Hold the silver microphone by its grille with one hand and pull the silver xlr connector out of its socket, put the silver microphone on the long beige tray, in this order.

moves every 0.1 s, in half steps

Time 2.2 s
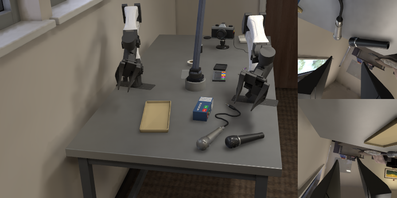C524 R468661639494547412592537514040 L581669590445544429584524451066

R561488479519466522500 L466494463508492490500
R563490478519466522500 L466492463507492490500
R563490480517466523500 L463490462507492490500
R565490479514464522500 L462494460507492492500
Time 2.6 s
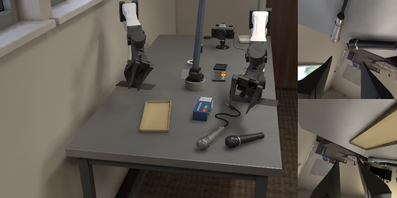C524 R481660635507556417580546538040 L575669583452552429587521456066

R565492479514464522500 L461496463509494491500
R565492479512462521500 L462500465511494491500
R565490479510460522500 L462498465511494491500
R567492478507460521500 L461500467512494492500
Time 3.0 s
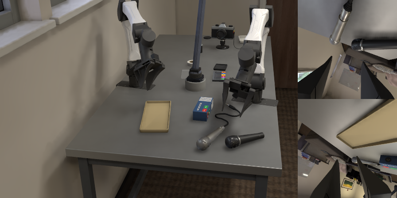C524 R493658630518563424561553559040 L567669577457559432590519460066

R569492477505460520500 L462504469514496492500
R571492478503460521500 L464506468514498492500
R571492478501460522500 L464506468514498492500
R571494477498460521500 L464506468516500491500
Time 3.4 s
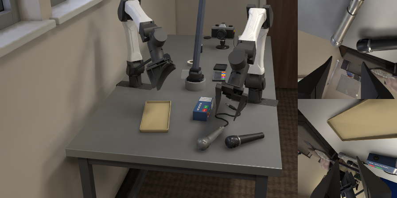C524 R506657626528566430537560571040 L560670571461567437591518462066

R567498478495460522500 L463506466516502493500
R565498479493462523500 L464506468515502493500
R568498476491462524500 L463508473515504493500
R567494474488464523500 L464512475516508493500
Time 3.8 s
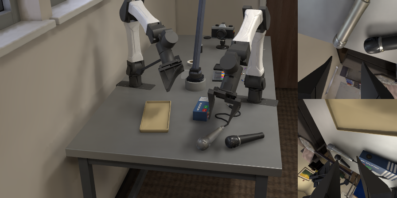C524 R518657622534568434509567574040 L554671565462574444591517461066

R561490474486464522500 L467514476515510495500
R556488474482466524500 L469514479515512495500
R554490473480468524500 L468514484514514496500
R553492471479470525500 L471514485512516497500
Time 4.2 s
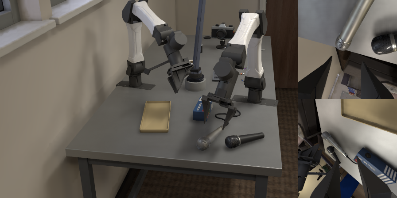C524 R527657618537567436483573566040 L548673560461579453588518457066

R547492472479472525500 L474516490512518497500
R542492472477472526500 L475516494512520497500
R538494476475474527500 L480516494510520498500
R533496476477476526500 L483516497508518499500
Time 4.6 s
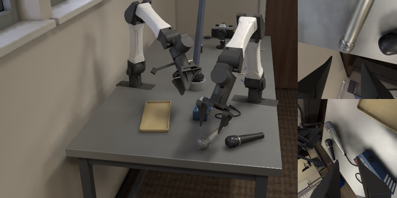C524 R534656614537564433459576550040 L545675558457582462583520449066

R526500479480478524500 L484516499506516499500
R518506485485484520500 L487516500506512499500
R515506489489490514500 L487516501
R510506493493494510500 L493512499
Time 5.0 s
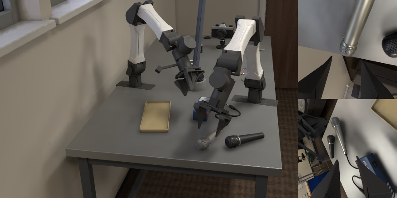C524 R537655612537562431447575539040 L543678558456583467581521445066

L496508500
hold
hold
L491516500501506502500
L488528499499506503500
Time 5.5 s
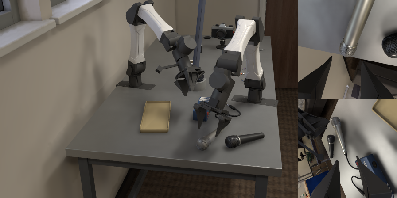C524 R537655612537562431446575538040 L543678558455583467580521444066

L484546499497508503500
L482560504497508503500
L479564507497510503500
L483558510
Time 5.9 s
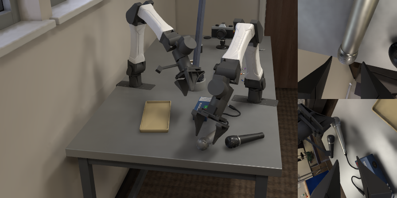C524 R537655612537562431446575538040 L540685557452581465578521441066

L489546509
L493534508
L494526507
hold
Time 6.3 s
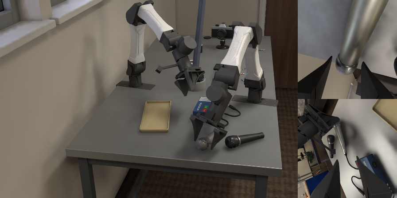C524 R537655612537562431446575538040 L539690557451580465577520440066

L497518508502504499500
hold
L497518508502504499460
L496516506503504501460
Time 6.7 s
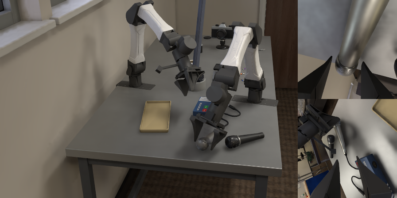C524 R537655612537562431446575538040 L539690557451580465577520440062

L496516506503504501463
hold
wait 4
R506508495 L496504506
R511506491499500503500 L496492506
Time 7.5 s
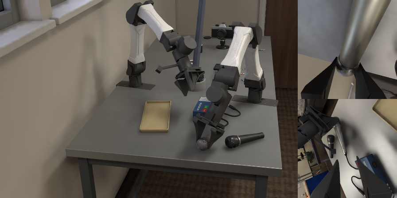C524 R537656612537563431445574539040 L539690557451580465577521440045

R520500482497500499500 L497478503507500506500
R530490475495500498500 L496464502513498514500
R534486469494500496500 L489454496517494527500
R536486468493502494500 L487450486518490534500
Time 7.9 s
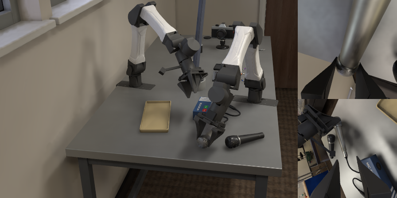C524 R541656609537562431445575538040 L540688559447580471577530443044

R538490467493502494500 L489450481519488537500
R540494467493502494500 L489452481521488537500
R537498466494502492500 L488456483526490537500
R535500466494502492500 L487460486528490533500
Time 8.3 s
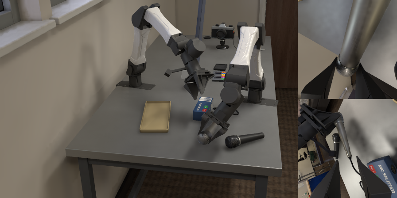C524 R546656603539559429448577536040 L540683557435572478573552455044

R535502466494502492500 L489460485530490532500
R535506466492502493500 L491460484530492532500
R532508470494502492500 L492462486529492531500
R528510474494502492500 L492464488528492527500
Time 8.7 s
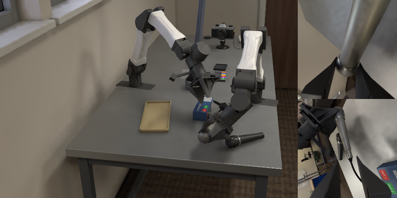C524 R551657598540555427451580534040 L540681555425565486566569470044

R521508479 L492466493522496523500
R518506485496502495500 L490468493515498519500
L492470497511498515500
R512498492
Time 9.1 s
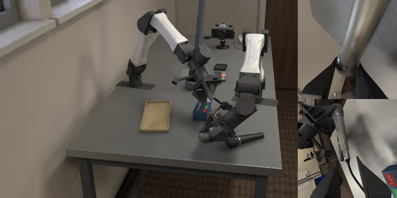C524 R553659596541553426453582533040 L540679554421561489562576478044

L491474500
hold
hold
hold
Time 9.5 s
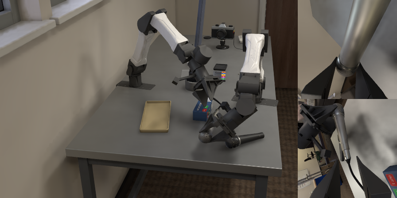C524 R554658595541553426453582533040 L540679553422561489562576479044

hold
hold
R516504491497500497500
R524510485495500498500
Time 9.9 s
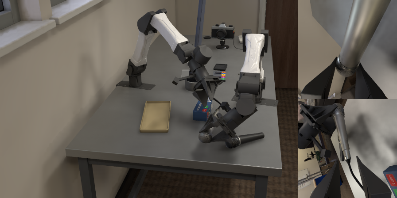C524 R554659595541553426453582532040 L540679553422561489562576479044

R531520477493498499500
R537524470492496501500
R534522469492496501500
R531516472492498501500
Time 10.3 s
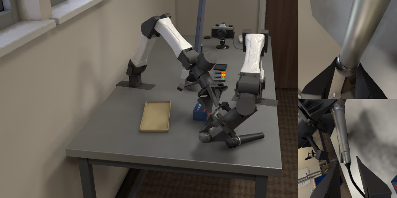C524 R559664590542551425452583529040 L540679553422561489562576479044

R525512478
R520508482
hold
hold
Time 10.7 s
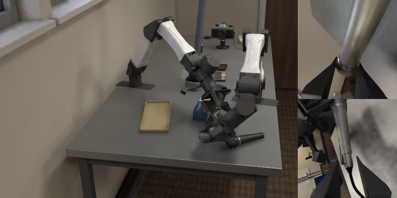C524 R561665588542550424452583528040 L540679553422561489562576479044

R509502496497498499460
hold
hold
R509504496
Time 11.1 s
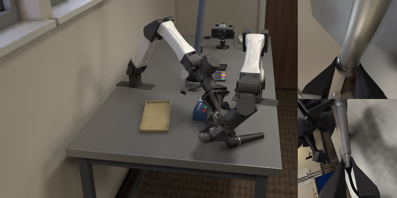C524 R561665588543549424452583528018 L540679553421561489562576479044

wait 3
R530502508499492498500 L490472483498498510500
R551500521500484496500 L490470467489498509500
R572500533502476495500 L488466455480498509500
R589500545504468494500 L487462442472496511500
R588498548503472492500 L492462425468490508500
R587498551505474491500 L497462411466484507500
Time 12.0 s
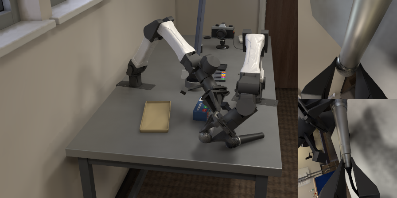C524 R563665588544549425452584527018 L540680553422561489562575479044

R606500564505462491500 L490458419463490510500
R624502573506452493500 L482454427457500513500
R606504564505462491500 L490456419461492511500
R587502555505474491500 L497460411466482507500
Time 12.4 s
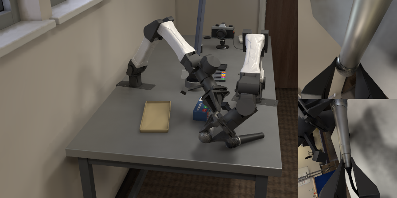C524 R563665588544549425452584526018 L540679553421561489562576478044

R604500565507466490500 L489458417464490508500
R623502576507452492500 L480454428459500512500
R602500565507462492500 L488456420460494509500
R582500555507474490500 L496460409466482507500
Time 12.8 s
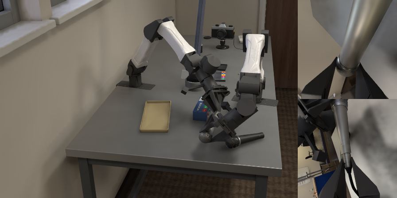C524 R563664588544549425452584526018 L540679553421561489562576478044

R600502564507466490500 L488458415462488508500
R618502576507452492500 L479454426457500513500
R602502565506462493500 L488458420461492511500
R581500553505474491500 L496462409466482507500
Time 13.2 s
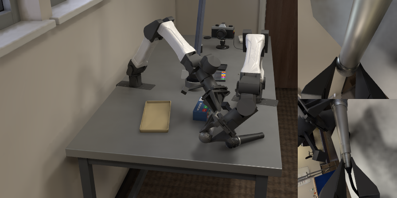C524 R563664588544549425452584526018 L540679553421561489562576478044

R599500563507464490500 L490460419464490508500
R620502575507452492500 L481456430459500512500
R602502565507462492500 L489458422460492509500
R579500552507476490500 L497464411468482506500
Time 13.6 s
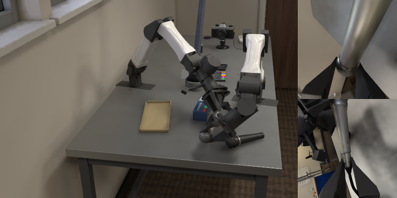C524 R563664588544548425452584526018 L540679552421561489562576478044

R587500557507472490500 L492462416466484507500
R602502564506464493500 L487458423463492510500
R604502565506462493500 L487456423461494511500
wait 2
R608500569507462490500 L491454403456486509500
R619498578508460490500 L495452388451484507500
R636500592508448490500 L487448394445490510500
R649500601508440490500 L481446401444496512500
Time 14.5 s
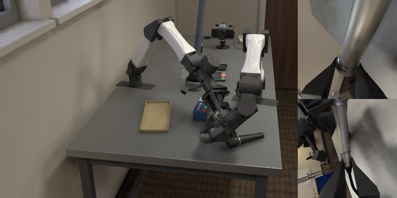C524 R564664588544548424453584526018 L540679552422562488563575479044

R631500590508450490500 L489448393448488511500
R611500579508462490500 L498452384452478506500
R627498590508452490500 L489450395450486510500
R631494590507446490500 L479448430456502514500
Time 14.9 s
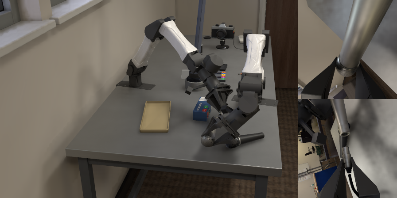C524 R572665594552549430452584523018 L541678545423559477564572473044

R559492543504474494500 L487458453476500509500
R483490486501508497500 L501466460489490505500
R487492486499502498500 L491468476490498507500
R518492505499486498500 L481468493487510510500
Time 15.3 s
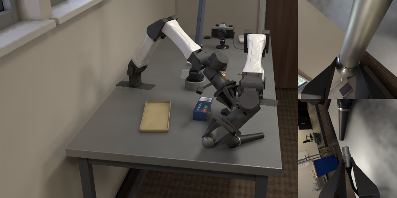C524 R579666599560550437451585521018 L540677540423558472564570469044

R506492499498496496500 L491468484491502509500
R473492479499516498500 L502472475497490508500
R485492487497512499500 L492472482497494508500
R506492499497498499500 L485470491493504508500
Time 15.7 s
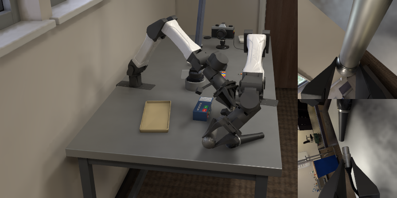C524 R579666599559550436452585521018 L541677540424558471565570470044

R510490502499494498500 L488470492491506509500
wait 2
R505490498497498499500
hold
R504490498
R498494495497500503500 L489466494495504509500
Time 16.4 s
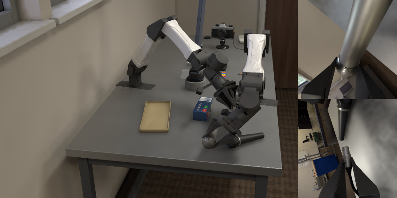C524 R579666599560550437451585521018 L541677540424557471565570469044

R491498491495502513500 L491464495495502509500
R482504484495506522500
R477510478494512529500
R476520476493514534500
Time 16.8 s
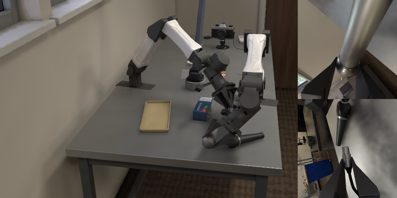C524 R576667597549556433440577521018 L541677540424558471565570469044

R471528474495514537500
R476534480498514538500
R480536485500514538500
R486536489501512537500
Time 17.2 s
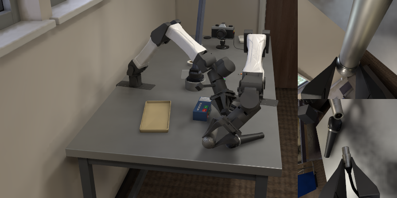C524 R570674594528566430426561528018 L541677540424558471565570469044

R490534492502510539500
R492536493504510538500
R493538494505510535500
R496540495506508528500
